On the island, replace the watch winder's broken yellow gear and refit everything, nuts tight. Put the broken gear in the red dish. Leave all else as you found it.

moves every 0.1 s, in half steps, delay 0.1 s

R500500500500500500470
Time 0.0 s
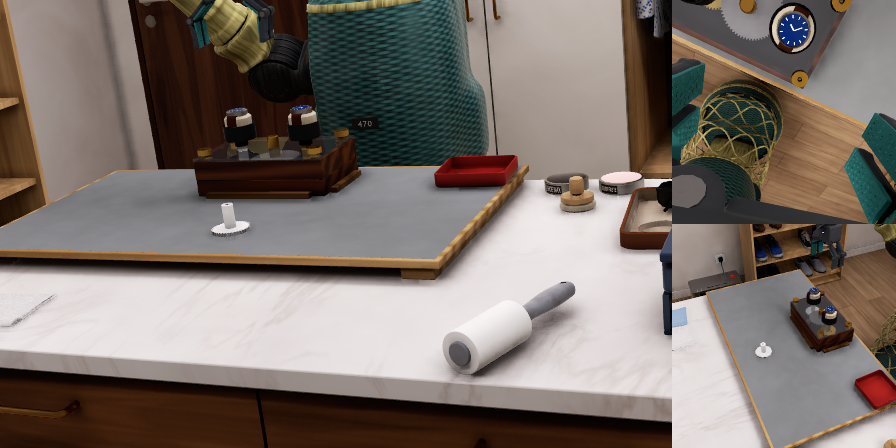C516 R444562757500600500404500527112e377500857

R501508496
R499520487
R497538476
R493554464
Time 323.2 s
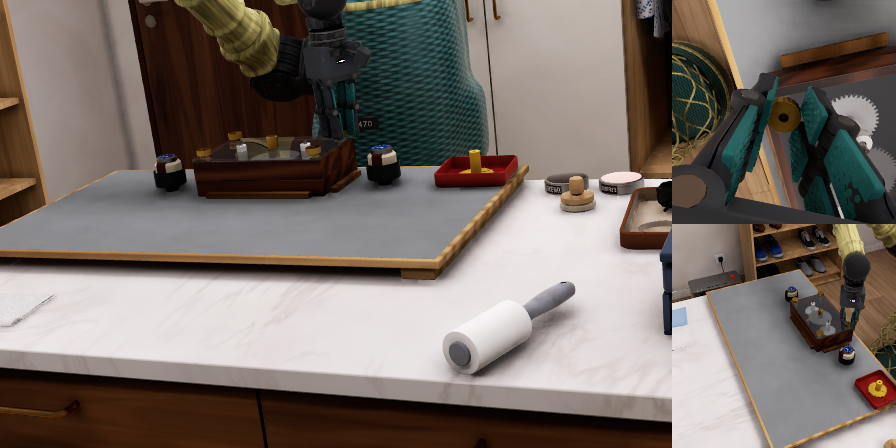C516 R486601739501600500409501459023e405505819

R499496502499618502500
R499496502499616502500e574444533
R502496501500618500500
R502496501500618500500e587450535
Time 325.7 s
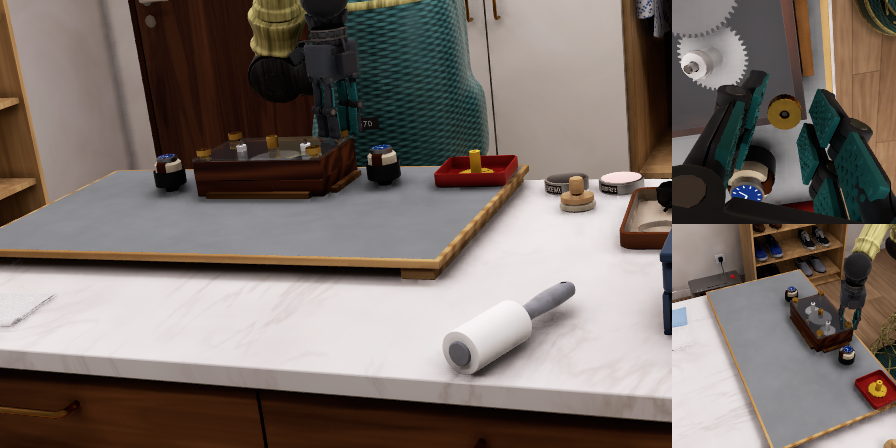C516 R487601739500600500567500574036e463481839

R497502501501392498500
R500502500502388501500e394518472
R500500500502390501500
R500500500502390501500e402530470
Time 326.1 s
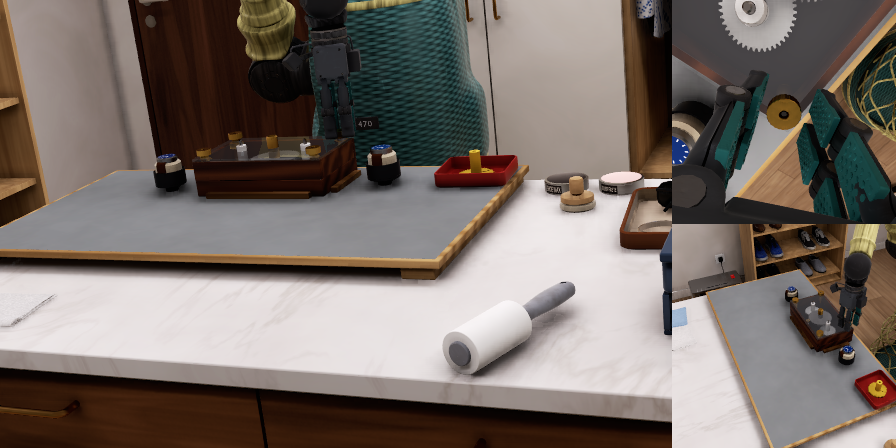C516 R486601739500600500489500599036e441485833

R502500501500390500500
R500500500500408500476
R500500500500452500500
R503500499500486500500
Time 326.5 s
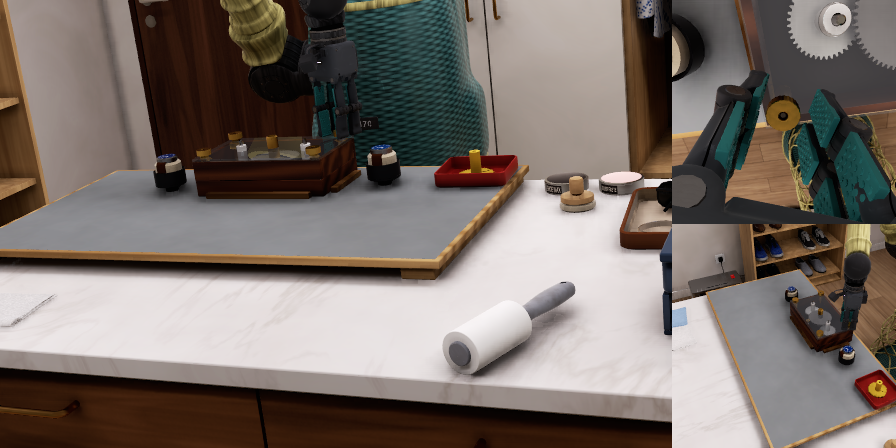C516 R486601739500600500432500573024e426490829

R502500501
hold
hold
R500500500500516500500e504498501
R500500500500550500500
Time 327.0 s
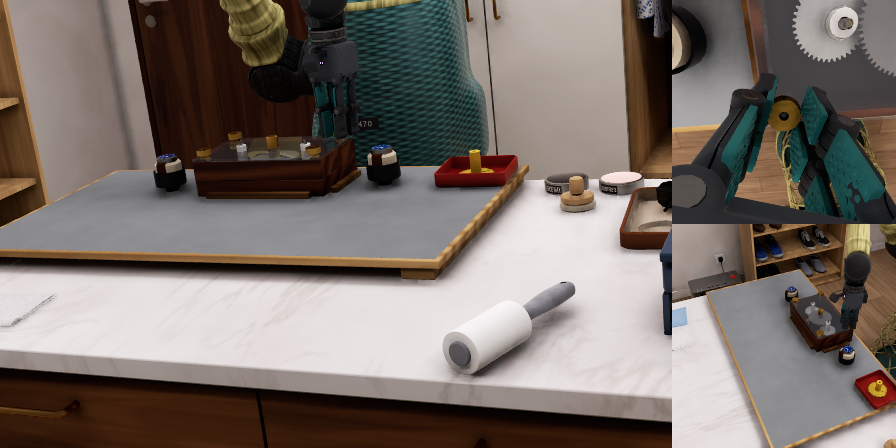C516 R486601739500600500432500574022e427490829

R500500500500564500500
R500498500500540500500
R500498500500514500500
R500498500500506500500
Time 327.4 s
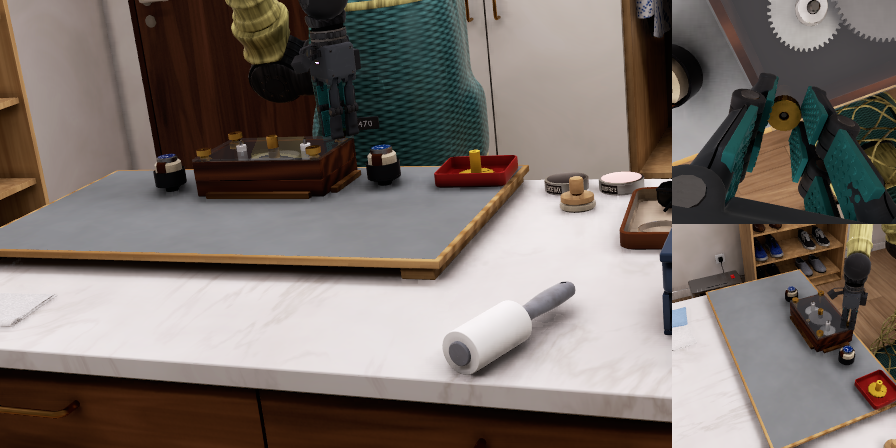C516 R486601739500600500458500591022e433488831

hold
R500498500500504500514
hold
hold
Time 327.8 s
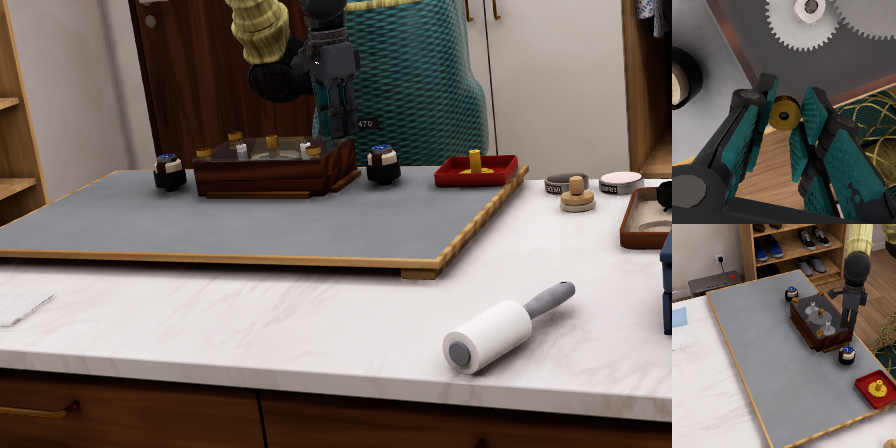C516 R486601739500600500459500591030e433487831

hold
hold
hold
R500482500500488500500
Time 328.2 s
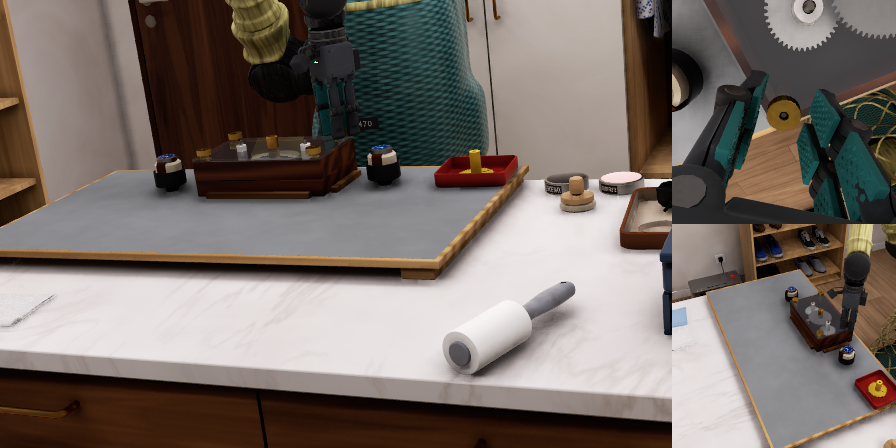C516 R486601739500600500460500592036e433487831

R497464501500472500500e468502508
R472460498500460500503e444508508
R445468496500454500500e422516508
R416480496500450500500e407522509
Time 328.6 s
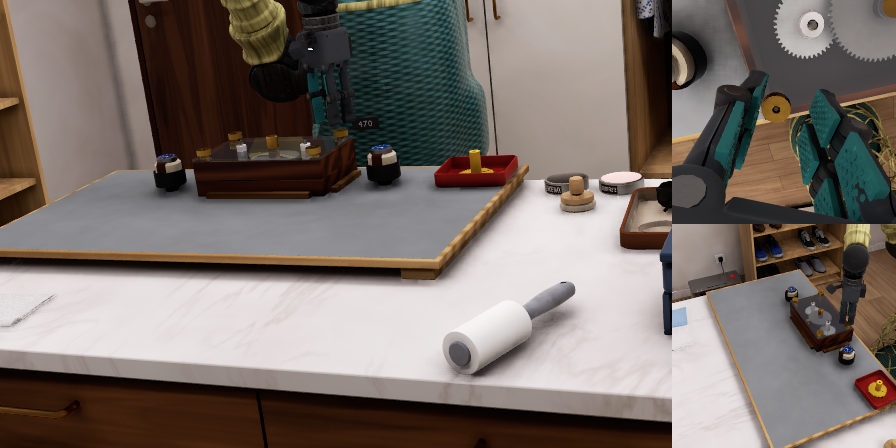C516 R480593739500600500436500577039e422489833

R399490497502450501500e400528512
R392496495502450501500e399534514
R391498494500450500500e402538516
R391502494500450500500e407540517
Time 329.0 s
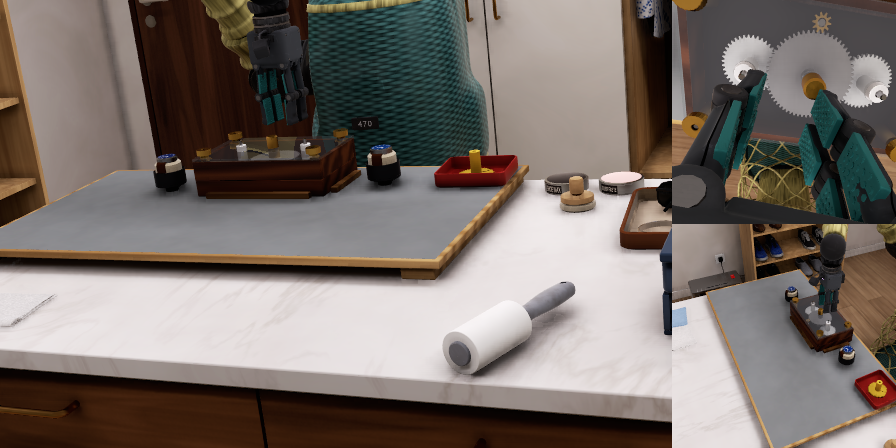C516 R457592737501600500412501547039e399496836

R391504494501450503500e411544517
R391506494501450503500e418546517
R395506494502450501500e424544519
R416504496500458500500e441536516
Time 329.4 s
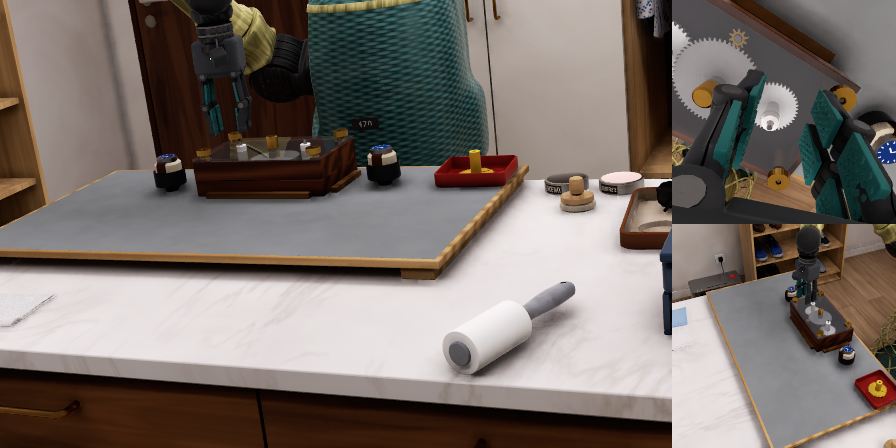C516 R433593736501600500400501509039e380507840

R443506498499468502500e461526512
R474502499501482503500e482514505
hold
hold
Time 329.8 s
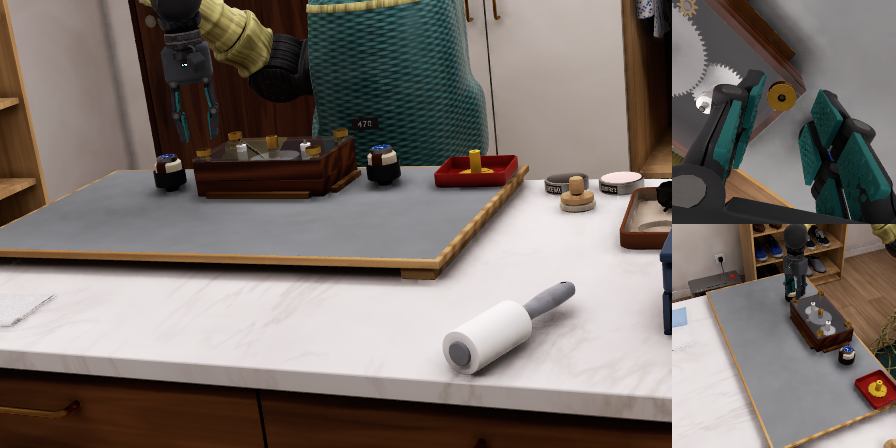C516 R425593735500600500400500494039e375510841

R500500500
R500500500
hold
hold
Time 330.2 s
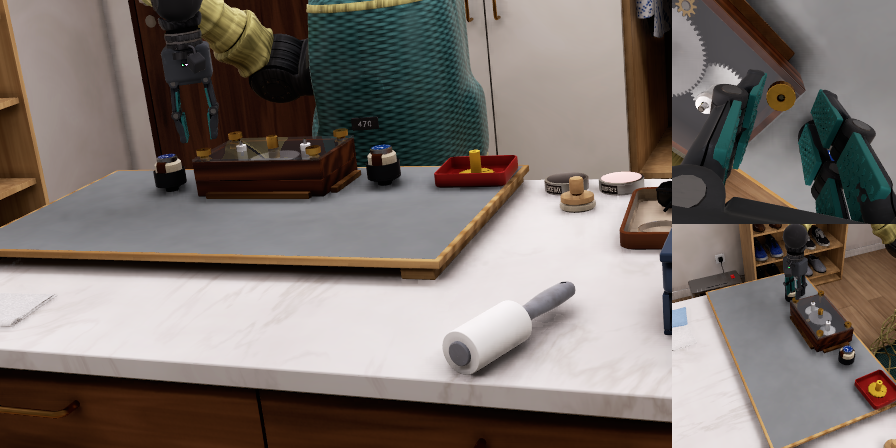C516 R425593735500600500400500494039e375510841

R503498499
hold
hold
R504512498
R504524498
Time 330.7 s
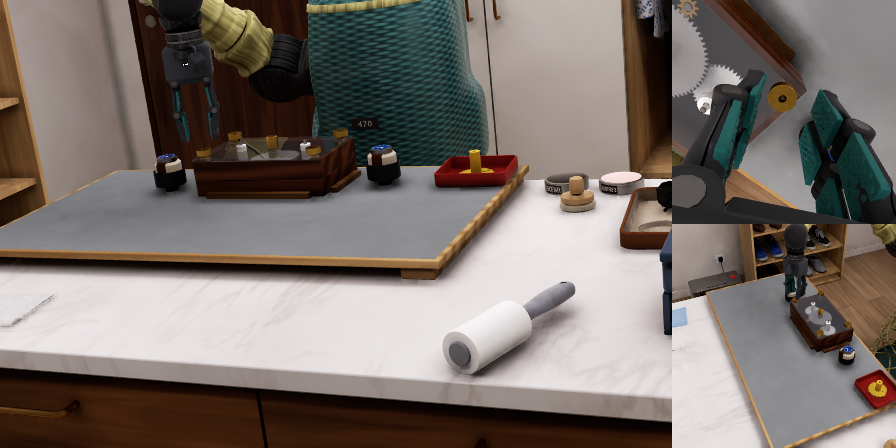C516 R425594735500600500400500494039e375510841

R504534498
R503532499
R502522501
R500508500
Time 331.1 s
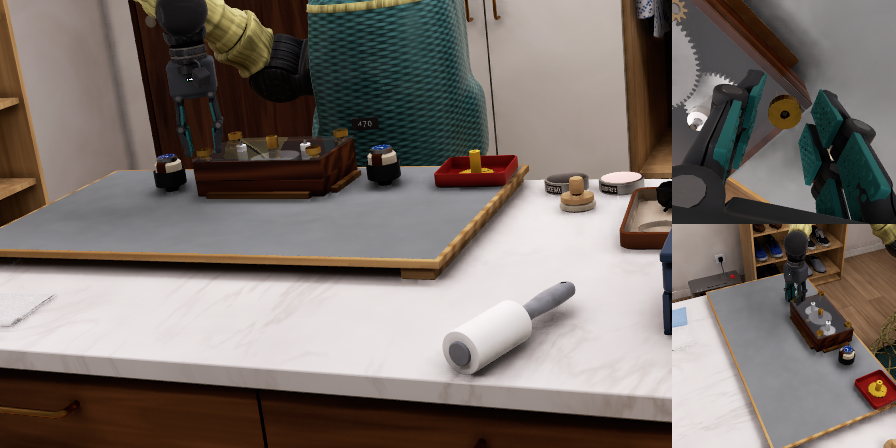C516 R426601735500600501400500494039e375512839

hold
R500500500500500500473
hold
hold
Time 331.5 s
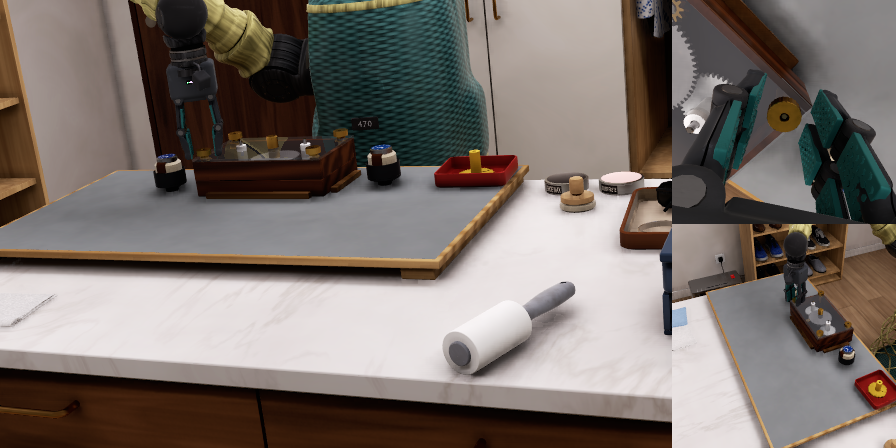C516 R426601735500600500400500494028e375512839

R502498501
hold
hold
R502498501500536500500e509488504
R502498501498568499500
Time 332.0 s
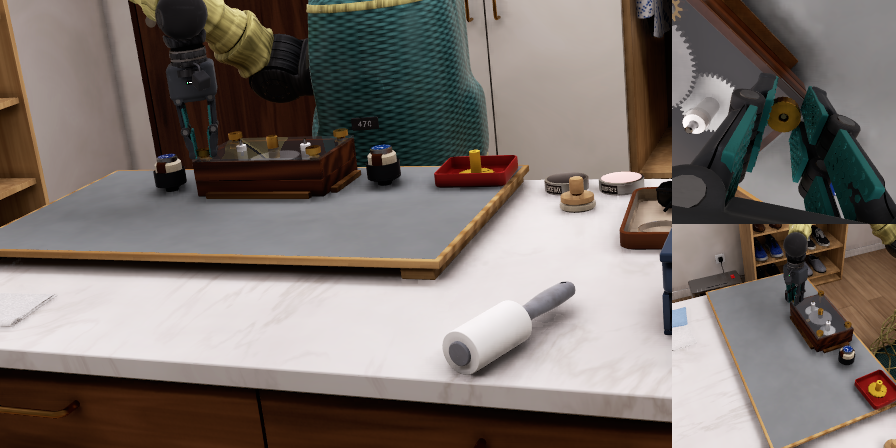C516 R426601735500600500400500498023e376511839

R503498499499552502500
hold
hold
hold
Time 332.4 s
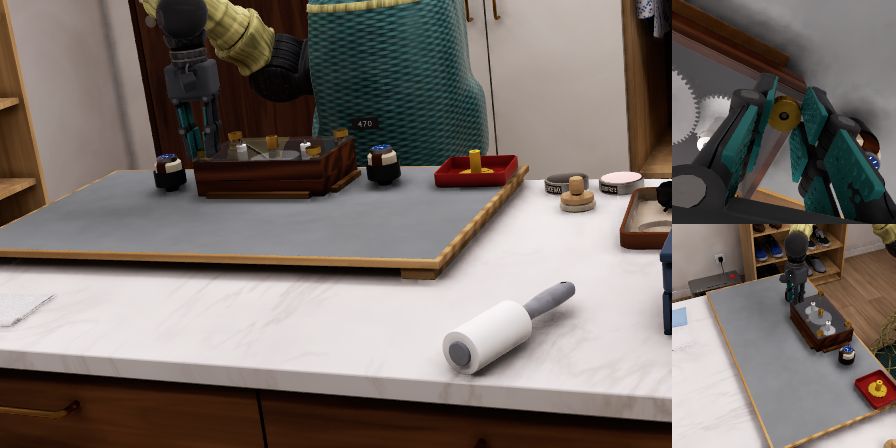C516 R426601735500600500403500526022e379508839

R501498498498532499500e511490502
R501498498498558499500
R501498498498544499500
hold
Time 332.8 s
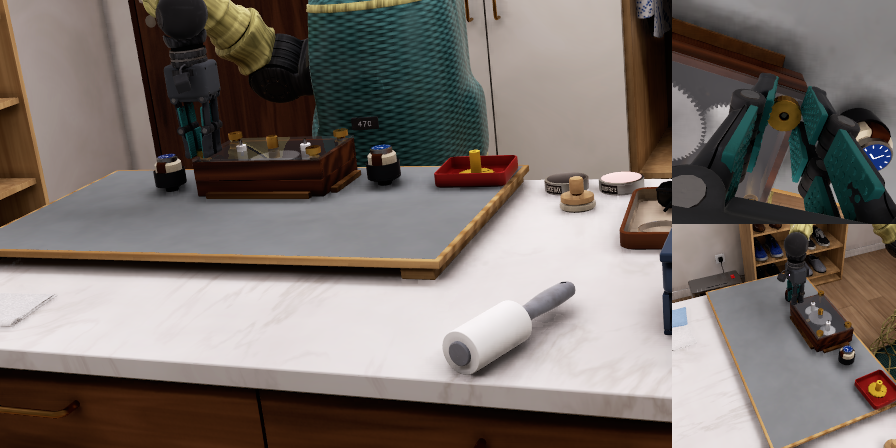C516 R426601735500600500412500548022e383505840

hold
R501498498500506500514
hold
hold
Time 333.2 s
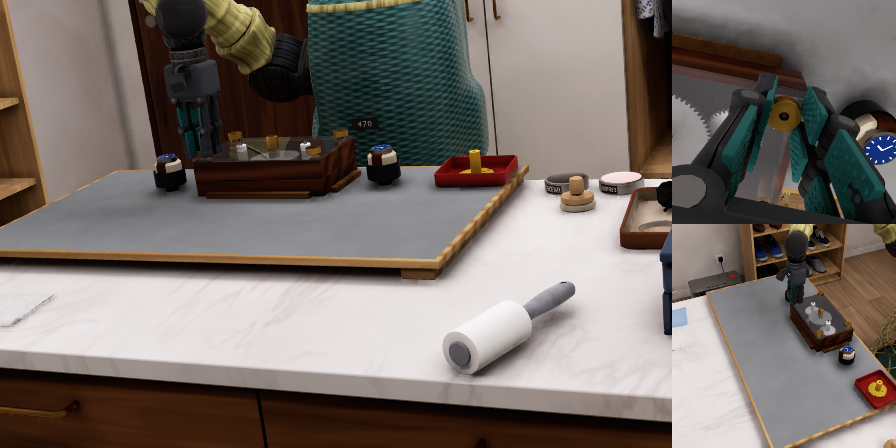C516 R426601735500600500414500551034e383504840

hold
hold
hold
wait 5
R499484502500494500500
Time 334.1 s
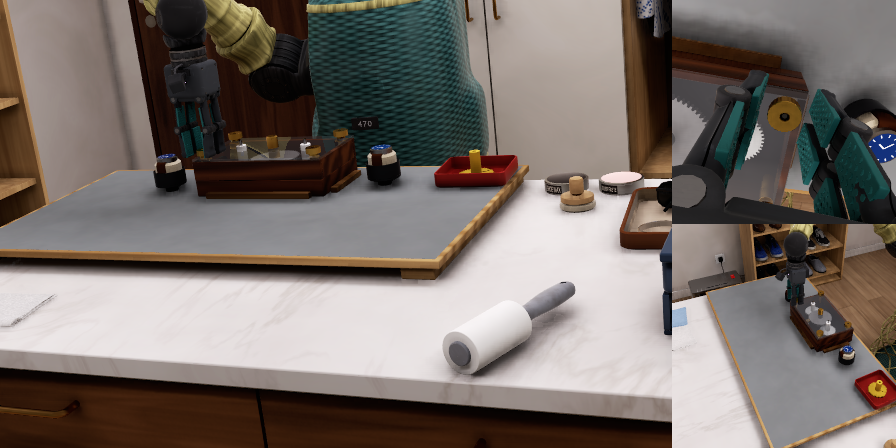C516 R426601735500600500415500552036e383504840

R498470503500490500540e491500510
R492468509500488500540e483502518
R480476518500484500540e477504523
R460492534500484500530e463508540
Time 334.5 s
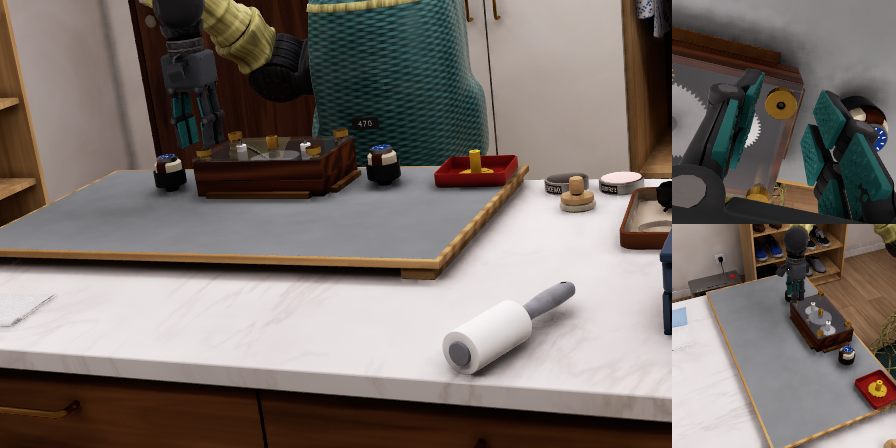C516 R424595736500600500411500545065e380504844

R441506547500484500500e451514551
R435518553500482500500e444522554
R440522549500484500500e446524551
R455524537502488501500e461520536
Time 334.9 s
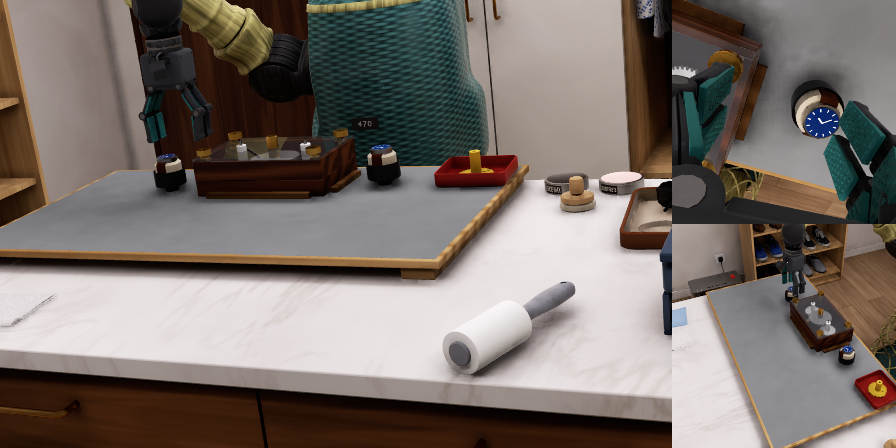C516 R412597746500600499406501533082e368509856

R472520524502490501500
R488510511
R498502503
hold
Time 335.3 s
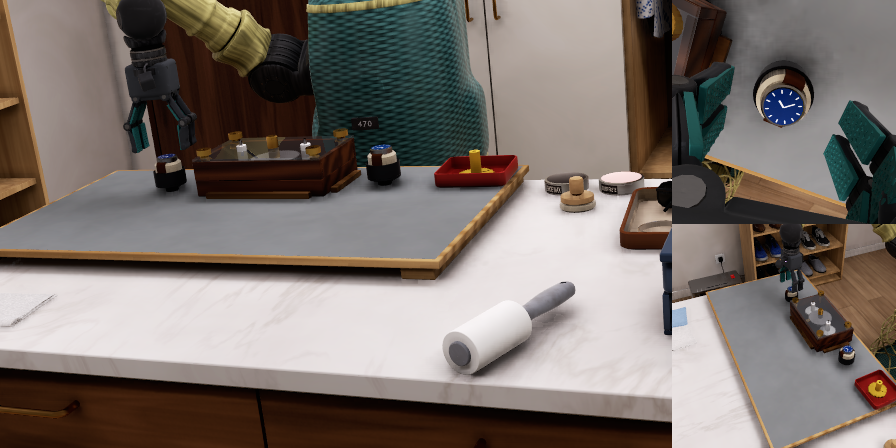C516 R406601751500600500404500527082e365511859

hold
R503512499
R502526501500498500500
R502544501
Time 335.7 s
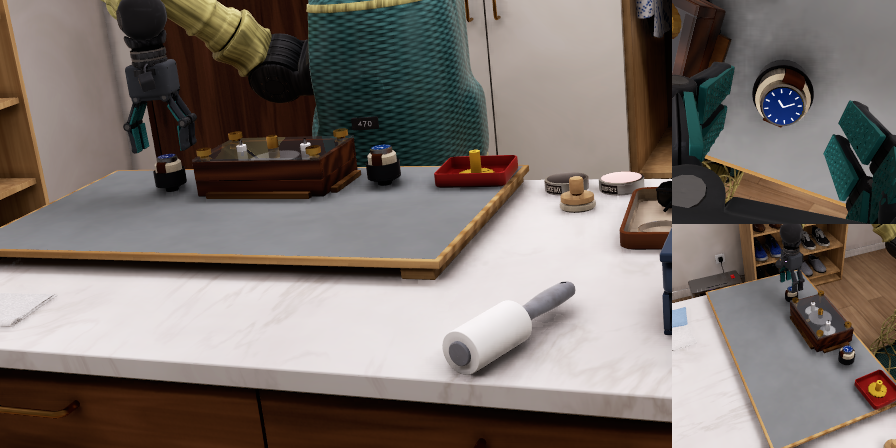C516 R406603751500600500404500527082e365511858

R500556500e492516483
R501554498e491518482
R501540498e495514487
R502522501
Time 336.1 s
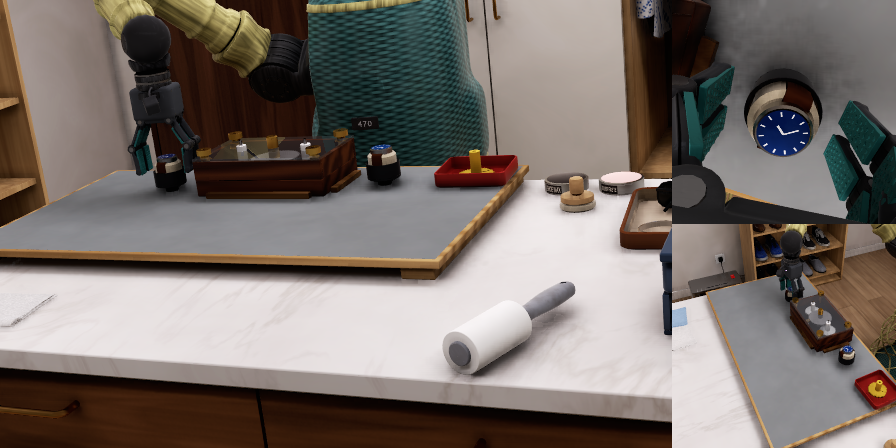C516 R406614751500600500404500527082e363514854

R502508501
hold
hold
R500498500500500500463
hold
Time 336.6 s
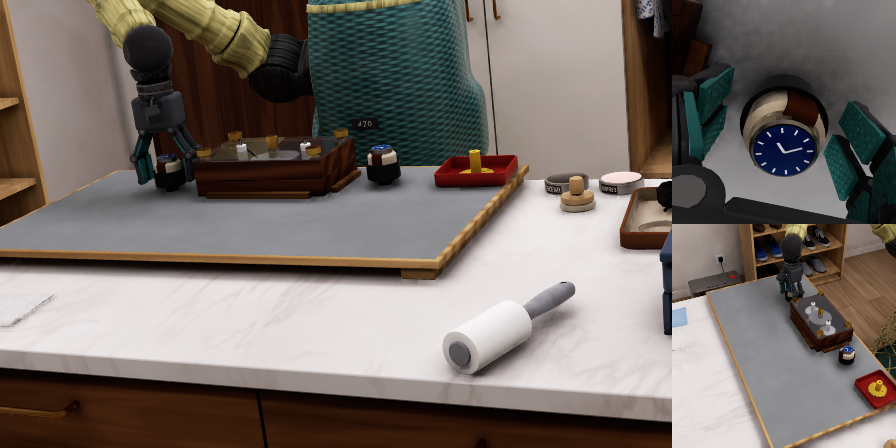C516 R406616751500600500404500527082e363515854

hold
hold
hold
hold
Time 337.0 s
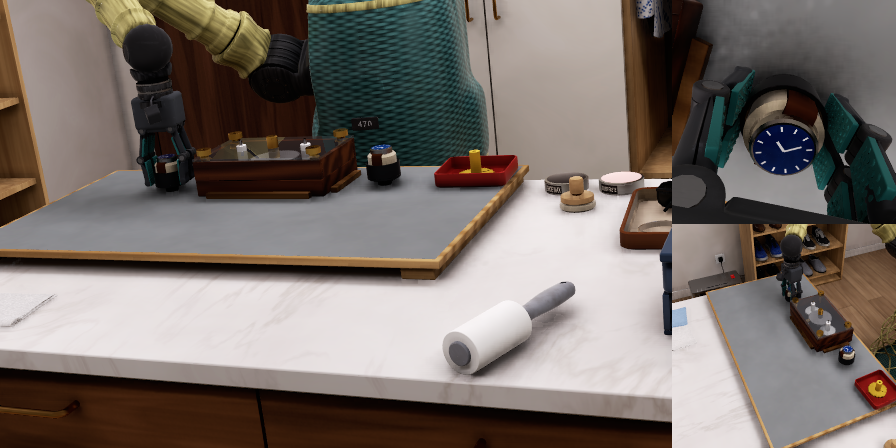C516 R406616751500600500404500527056e363515854

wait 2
R502484501
R503464499
R511438498e511482512
R525422495e518476510
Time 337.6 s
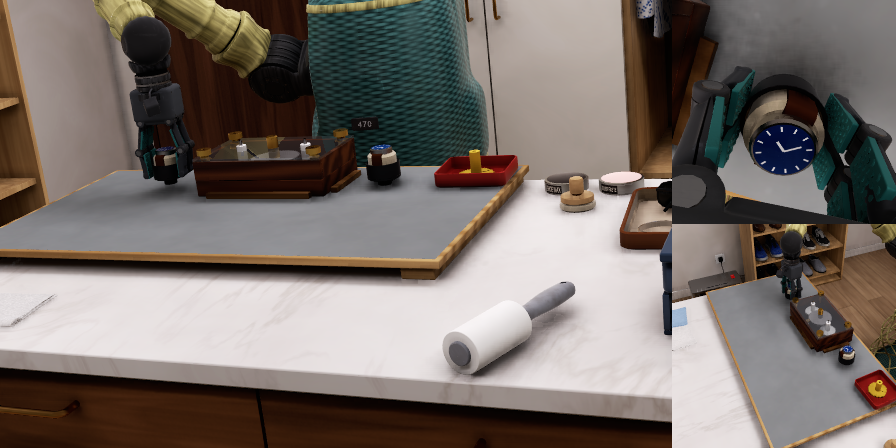C516 R407608750500600500404500527056e364512856

R547424491e530470498
R567436487e539468485
R580452482e547470474
R587466482e550474466
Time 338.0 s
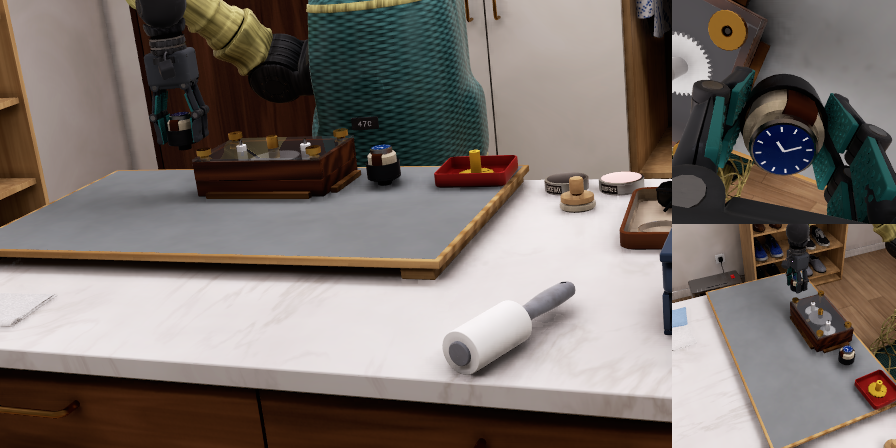C516 R420594748500600500404500527056e373505854

R590482481e549478463
R587490482e547480462
R569496487e537486470
R546498492e523492480
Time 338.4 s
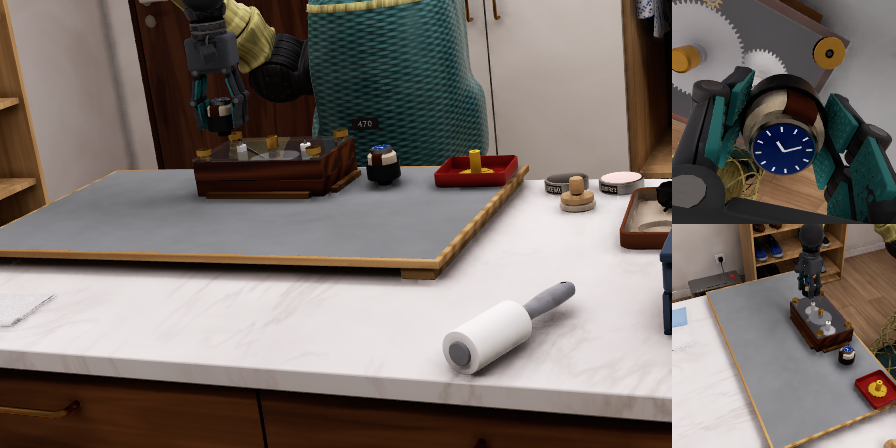C516 R438592744499600500404499527056e383501846

R522500496
hold
hold
hold
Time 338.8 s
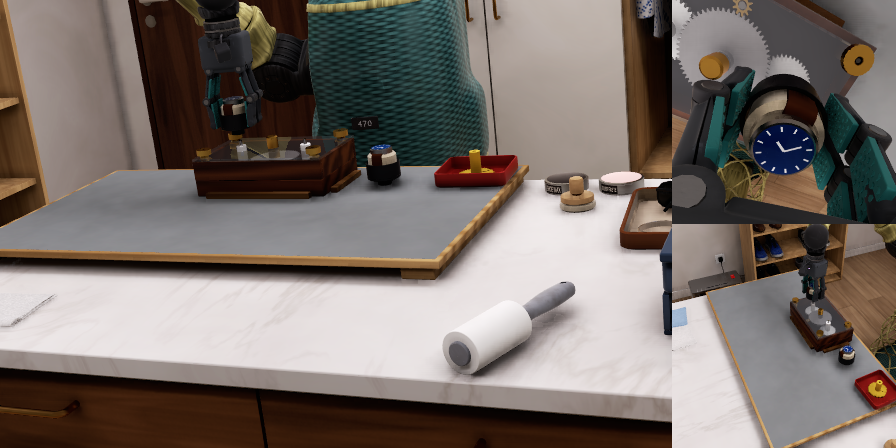C516 R441592744500600500404500527056e385501844

R502506501
R504516501
R503522499
R501524498
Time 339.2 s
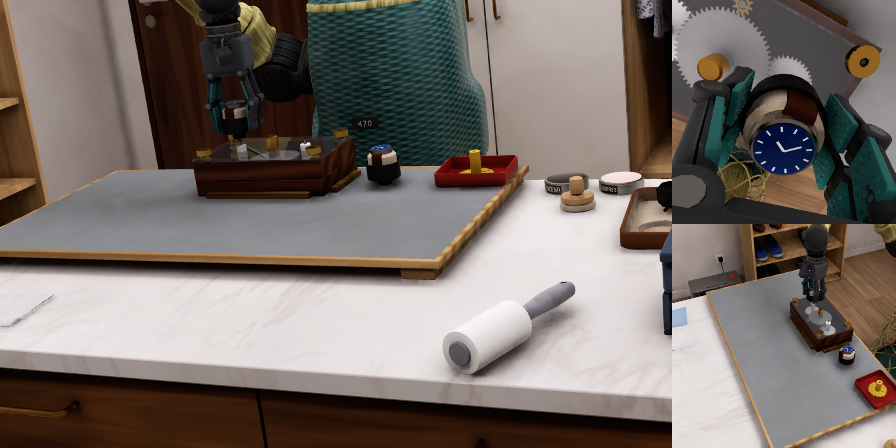C516 R441595744500600500404500527056e385501843

R500516500
R500508500
hold
hold
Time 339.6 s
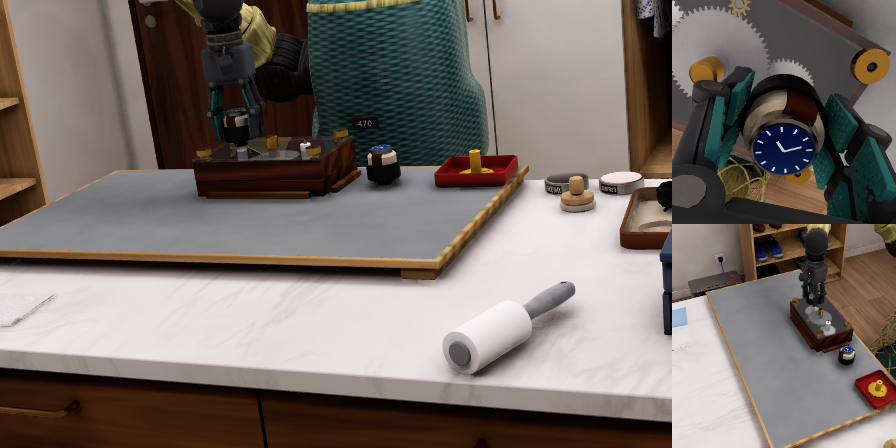C516 R441597744500600500404500527056e385501842

R500504500500500500520
hold
hold
hold
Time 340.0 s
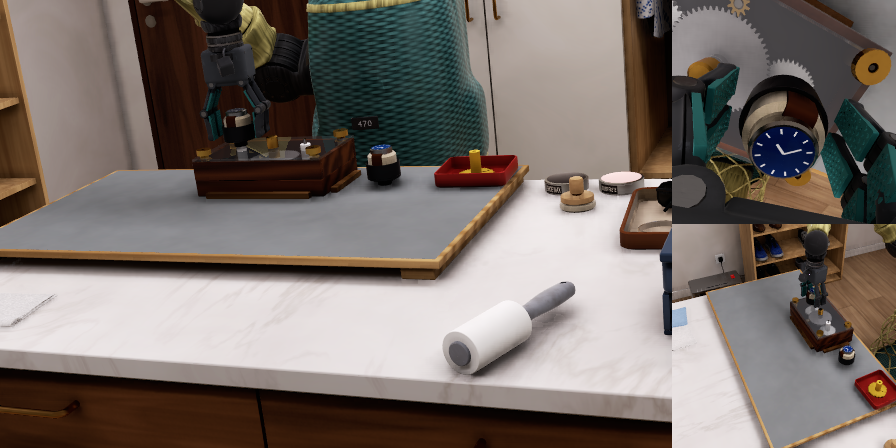C516 R441598744500600500404500527076e385501842

hold
hold
R502478501e498498506
R502454501e500494514
R502436501e505488518
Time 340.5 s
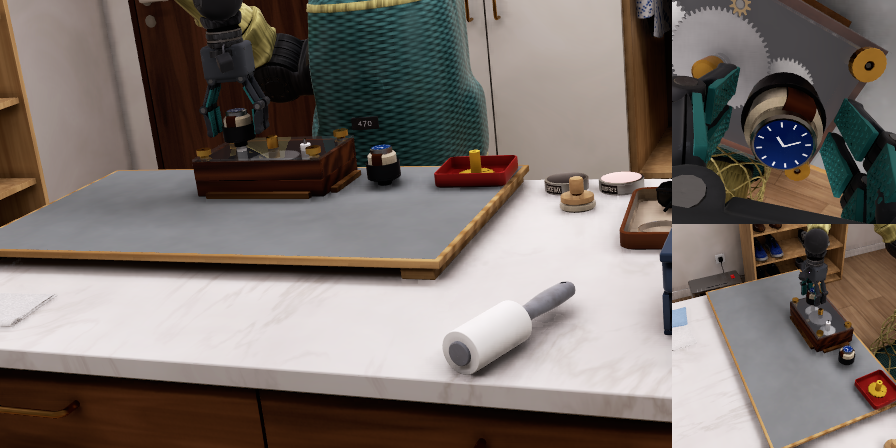C516 R441593744500600500404500527076e385501844

R504432498500500500506e509486516
R518446491e519486501
R538466482e531488482
R567490468e548490460
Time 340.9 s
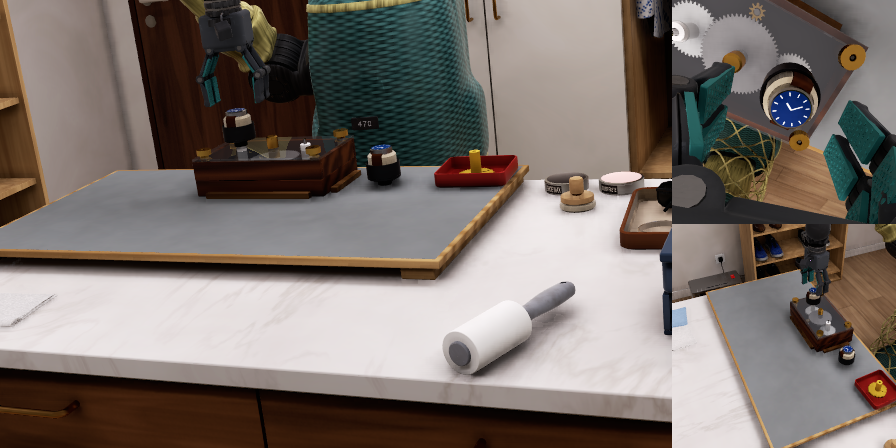C516 R445581742500600500404500527082e389498844

R588508458e562496440
R596522454e566500434
R598528455e569504433
R594534457e568510435
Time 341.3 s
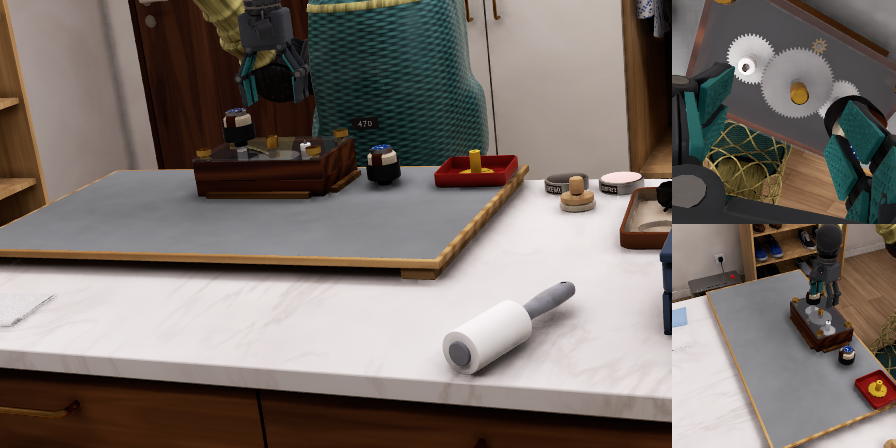C516 R466585733500600501404500527082e403498831

R595536456e570514436
R595538456e570518436
R591540458e570522439
R591542458e571526442
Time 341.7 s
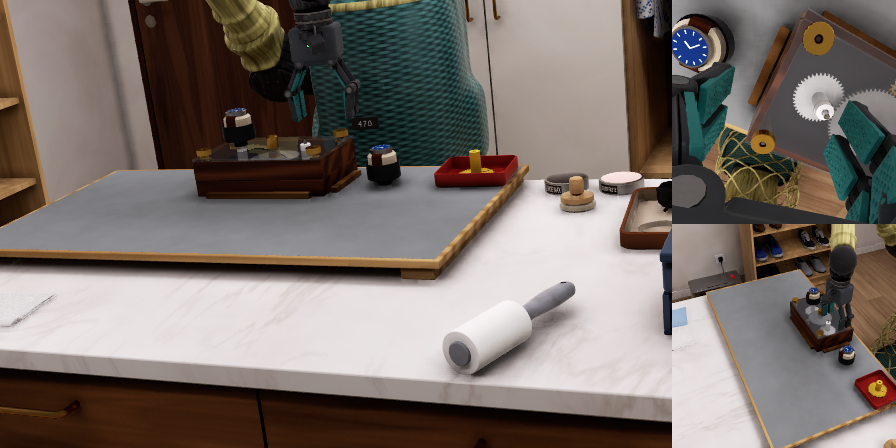C516 R486593723500600501404499527082e420501816

R588540458e569528445
R571532466e555524458
R549524478e539518471
R524512490e517510485
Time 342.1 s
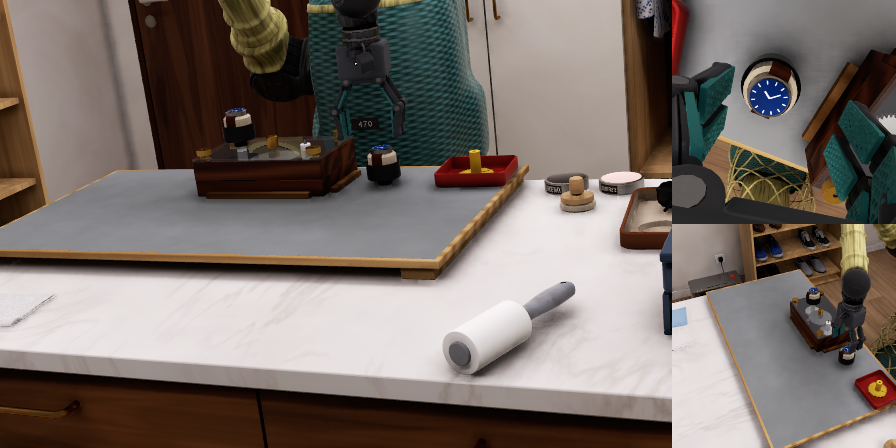C516 R502601716500600501404500527082e433507807

hold
hold
hold
R500510500
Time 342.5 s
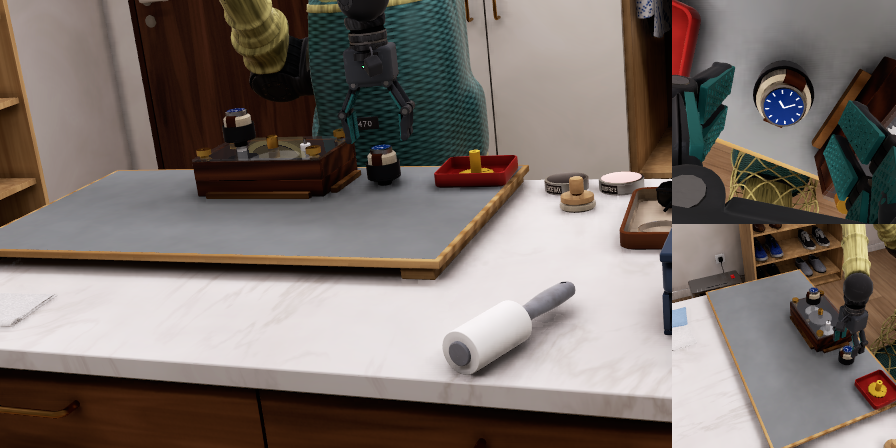C516 R503601716500600500404500527082e433507806

R500524500
R500544500
R499556502
R500554500e498518484
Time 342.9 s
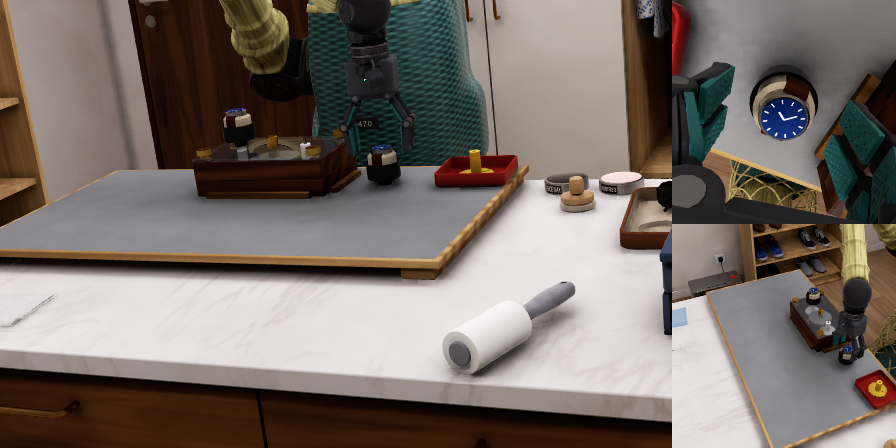C516 R503610716500600500404500527082e434509804

R500540500e497516486
R500522500
R502508501
hold
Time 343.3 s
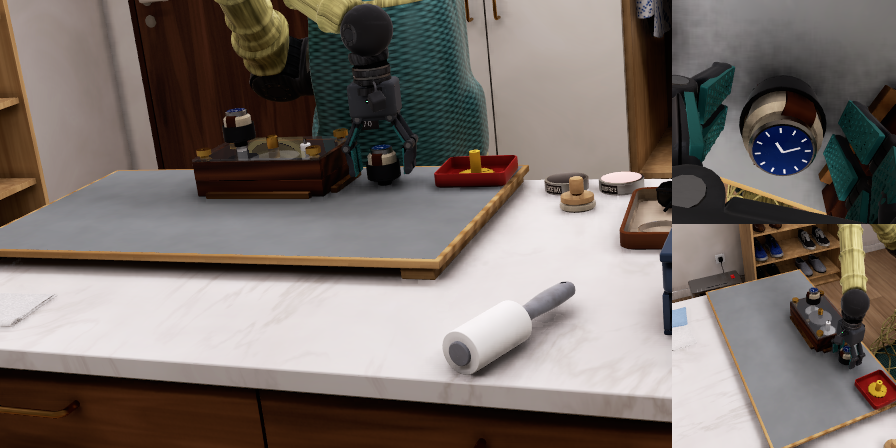C516 R503616716500600500404500527082e434512802

hold
R500500500500500500463
hold
hold
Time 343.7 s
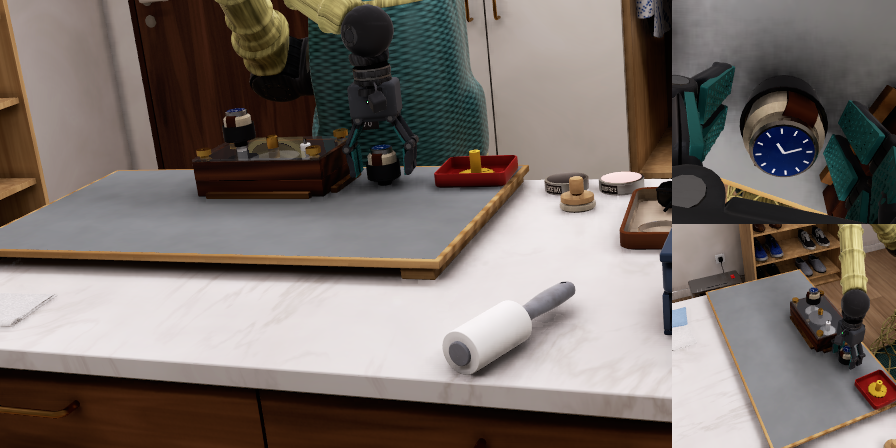C516 R503616716500600500404500527069e434512802

hold
R500500500
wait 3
R500482500
R499462502
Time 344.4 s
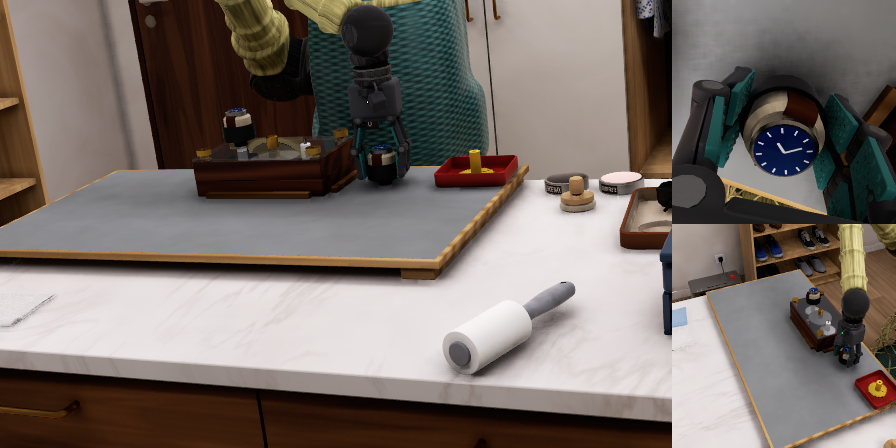C516 R503616716500600500404500527056e434511802

R492440504
R482426509e481474528
R462428518e463472538
R440440527e450472546
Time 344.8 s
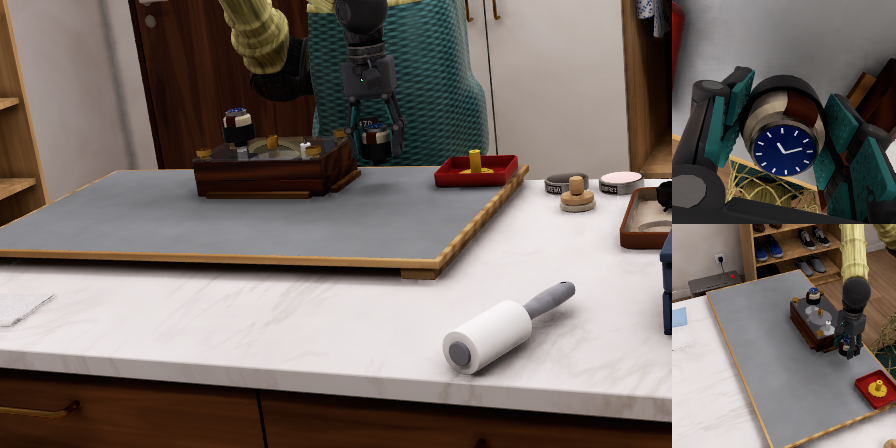C516 R500602717500600500404500527056e429505809

R425456536e439474548
R419466537e435478550
R417478538e435484550
R419486537e439488548
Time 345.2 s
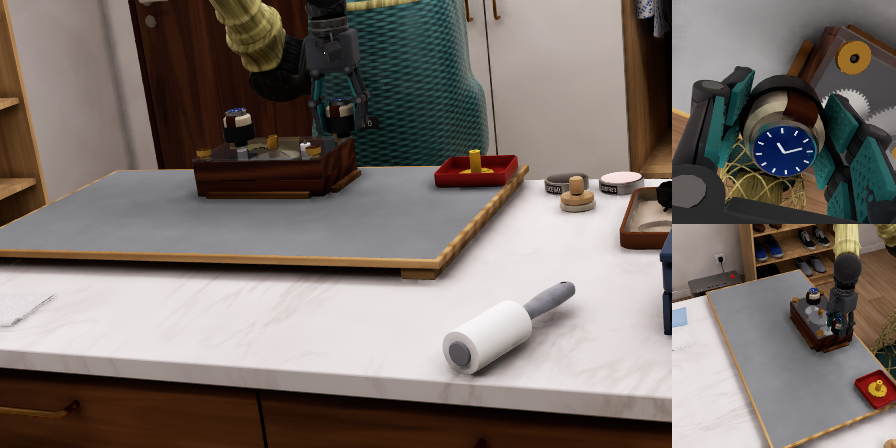C516 R483593724501600500404501527056e415501820

R437492530e451492537
R458496520e470496523
R482500509e486498510
R495500504
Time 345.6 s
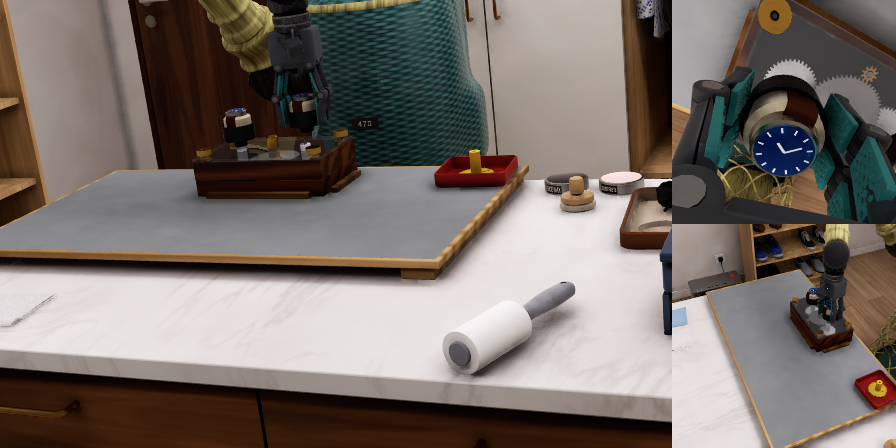C516 R471592730501600500404501527056e407499826

R500498500
hold
hold
hold
R502506501
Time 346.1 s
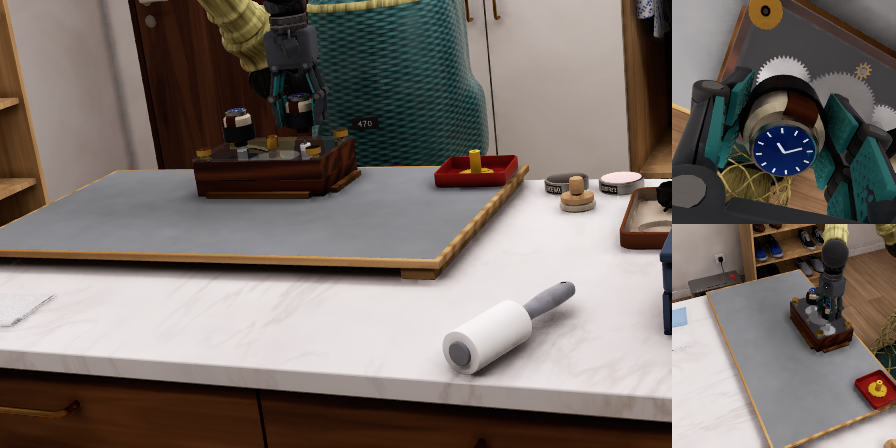C516 R471592730500600500404500527056e407499826

R500514500
R500522500
R500524500
R500518500
